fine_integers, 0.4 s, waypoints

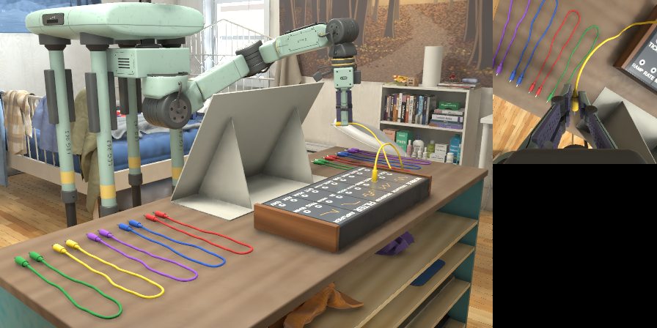R 647 301 152, 6 4 -100, 51 -86 0, 11. Base. Camera 1338 -927 368, -64 73 -24, 76 65 0
64698,30061,15241,-30051,-8270,-1019,1119,0,0,0

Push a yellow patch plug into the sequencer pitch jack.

74782,29525,15711,-25630,-16547,-1708,977,-17,20,0
